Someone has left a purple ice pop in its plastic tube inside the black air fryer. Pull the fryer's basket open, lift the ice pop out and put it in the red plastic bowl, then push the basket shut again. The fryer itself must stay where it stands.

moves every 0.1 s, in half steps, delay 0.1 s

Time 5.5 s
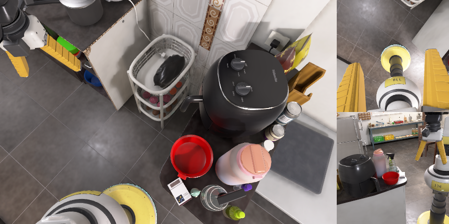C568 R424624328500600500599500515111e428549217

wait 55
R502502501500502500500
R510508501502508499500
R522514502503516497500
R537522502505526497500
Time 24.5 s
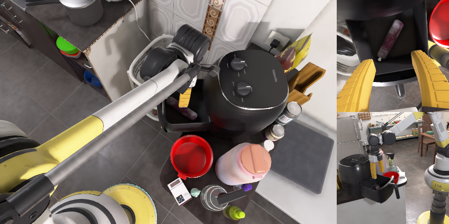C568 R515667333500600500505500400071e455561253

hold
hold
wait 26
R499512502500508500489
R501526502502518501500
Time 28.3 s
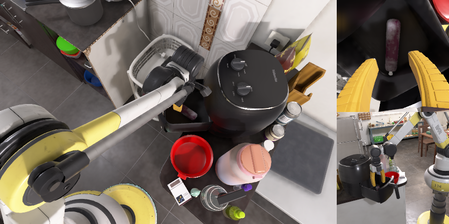C568 R517687336502600503459504409060e461566261

R503540505502526501500
R503528503502518501500
R502514501500510500500
hold
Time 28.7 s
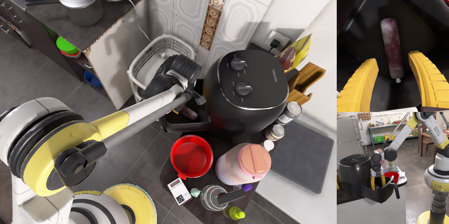C568 R517696337503600504442505419060e464570264

hold
hold
hold
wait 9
R500518500
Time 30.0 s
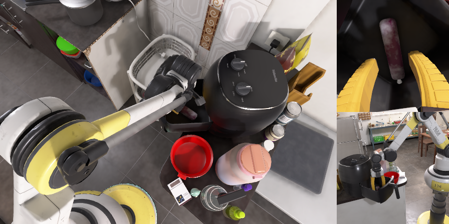C568 R517696337503600504441505420060e464570265

R500538500
R500546500
R500544500
R498534499
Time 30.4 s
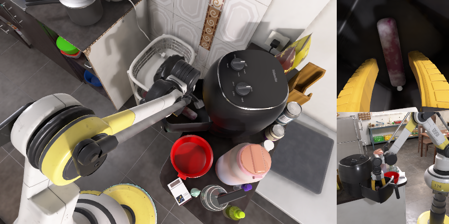C568 R517703336503600504441505420060e466573268

R500524500
R500512500
hold
hold
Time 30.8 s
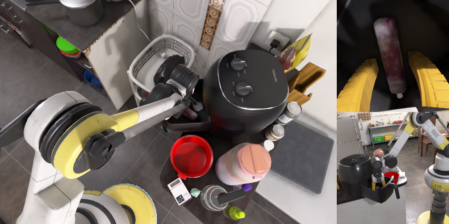C568 R517708336503600504441505420060e468576270

R500500500500500500460
R500500500500500500460
R500500500500500500460
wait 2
R500500500500500500460
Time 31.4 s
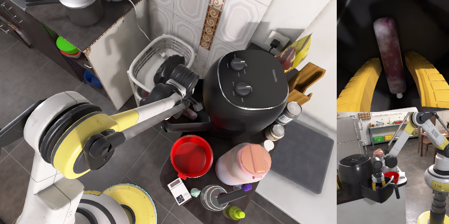C568 R517708336503600504441505420037e468576270

R500502500500500500490
R500504500500500500490
R500504500501500498490
R500504500501500498490
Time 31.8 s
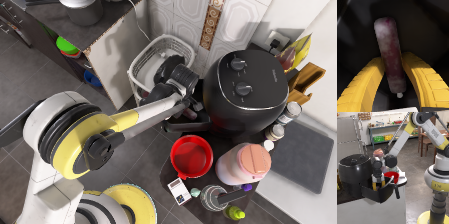C568 R517708336503600504441505420034e468576270

hold
hold
hold
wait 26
R503488503499508498500
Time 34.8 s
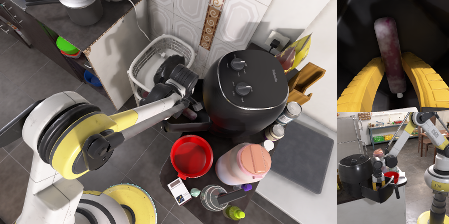C568 R517708336503600504441505420034e467576270

R505468504495516496500
R506444502493520496490
R505428495491520495490
R503424488493516496490
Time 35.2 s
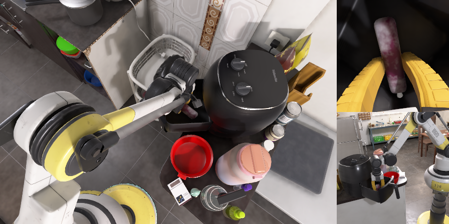C568 R518701337505600500433504426033e465574268

R502426484497510497500
R501426475499504498500
R500428465498498499500
R500426448499490498500
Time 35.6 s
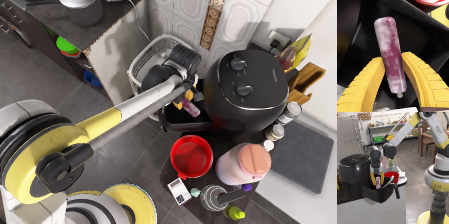C568 R518685334507600497428503431033e460566261

R503428437499484498500
R504430420497476495500
R508442413498470493500
R512460414497464489500
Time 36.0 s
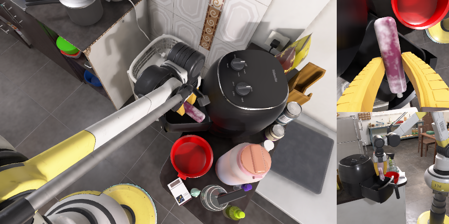C568 R519670320510599497436504423033e452557247

R516478421496464486500
R518496428496464484500
R518508436496466484500
R520520443495468482500
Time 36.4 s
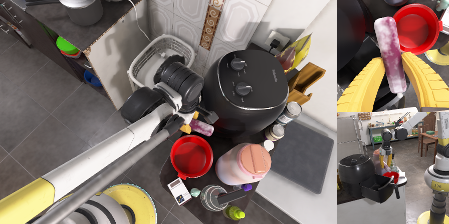C568 R522664303519598499459507409033e443552233

R520532450493468479500
R521540454494468477500
R520546460494468477500
R519552464496470478500
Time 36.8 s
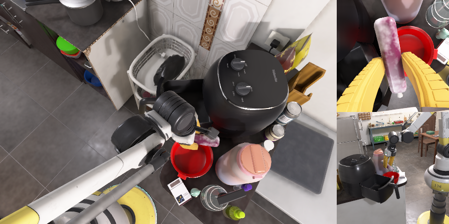C568 R526671292533594502484508402033e441551229

R519550470495474480500
R515540477496480484500
R511528484497486489500
R504514493
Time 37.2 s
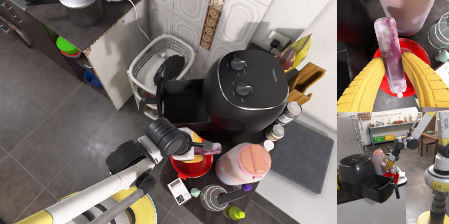C568 R530681285546589507505506400033e445552232

R501504498498498499500
hold
hold
hold
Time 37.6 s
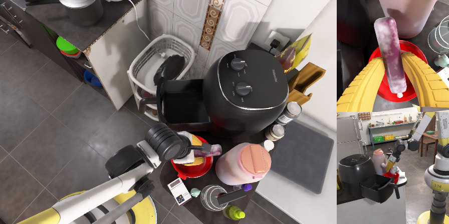C568 R531683284547588507508504400033e447552233

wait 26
R500522500
R500544500
R499564502
R499568502
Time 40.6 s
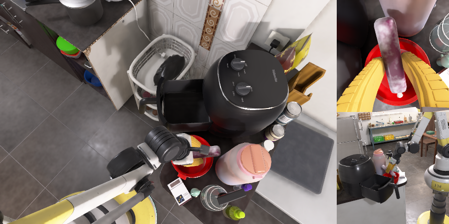C568 R531689284548587508508504400033e451554237

R498556499
R500540500
R498528499
R500520500500500500527
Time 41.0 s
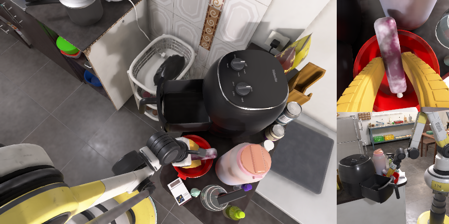C568 R531700284548588508508504400033e461560246

R500510500
hold
hold
hold
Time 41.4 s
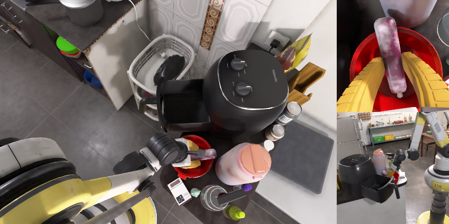C568 R531702284548588508508504400038e464562249

hold
hold
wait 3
R488480499
R472456496500500500460
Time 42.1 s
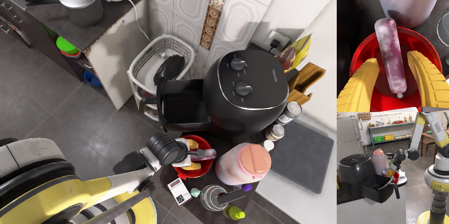C568 R531702284548588508508504400057e464562248

R448438500500500500460
R429436507500500500460
R411456521
R399482534498500499500
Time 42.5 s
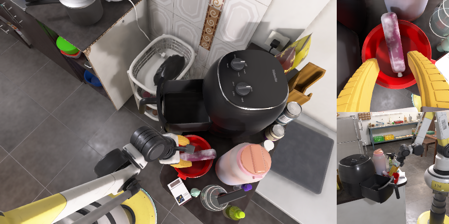C568 R518690285547588507507504400054e449554239

R395496541498502501460
R392498544498502501480
R391498542
R393500540497500503500
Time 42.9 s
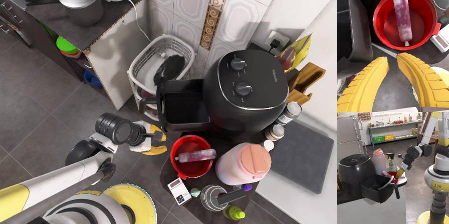C568 R496688294548587505506502400018e439552238

R395502547
R401502557499500504500
R410506570499500504500
R425508583
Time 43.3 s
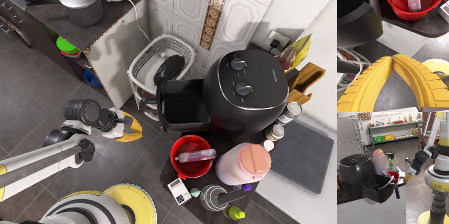C568 R475688304548588503506501400000e433552241

R447512599
R467514603499500502500
R492514587
R513510566
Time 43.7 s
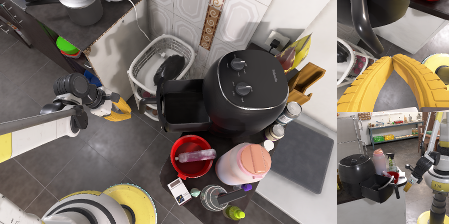C568 R465690324548588502505499400000e430557254

R533504536
R547502517
R558500508
R571500506
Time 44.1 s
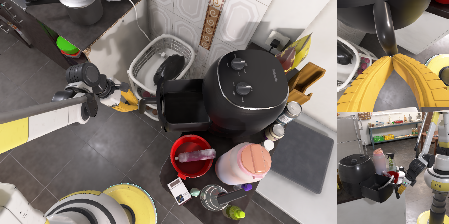C568 R473691331547588502505500400000e433560261

R586500505
R598500507
R604500507
R602500506
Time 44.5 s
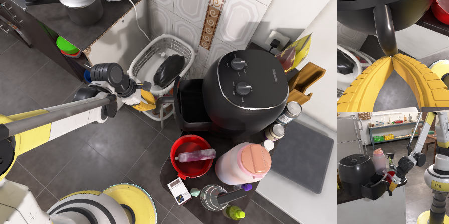C568 R491691332546589503506500400000e440561262

R596500506
R584500505
R560500502
R543500502
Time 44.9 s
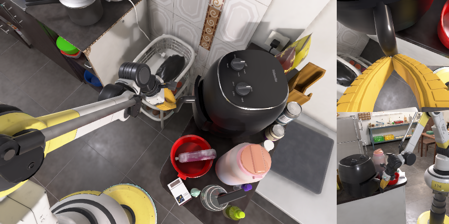C568 R510691333546589503506500400000e448563263

R531500502
R525500501
R515500500
hold
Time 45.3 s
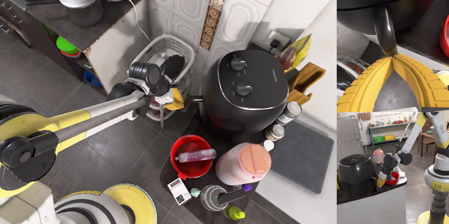C568 R516691334546589503506500400000e451565263

R506500500
hold
hold
hold
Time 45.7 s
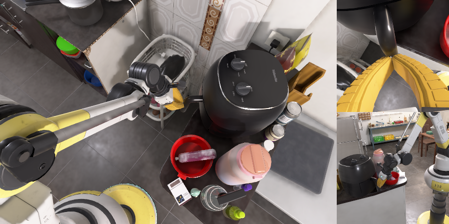C568 R516691334547588503506500400000e451565264

hold
R486492498
R463480498500502500540
R437464497500500500540
R423450495500500500540
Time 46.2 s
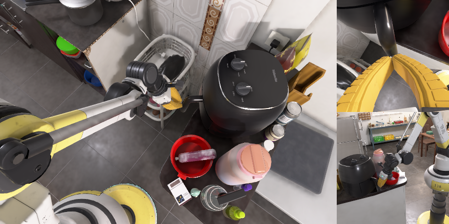C568 R513689333547588502505500400000e449563262

R419444494500500500540
R424446495500500500540
R445460497500500500540
R461472499500500500540
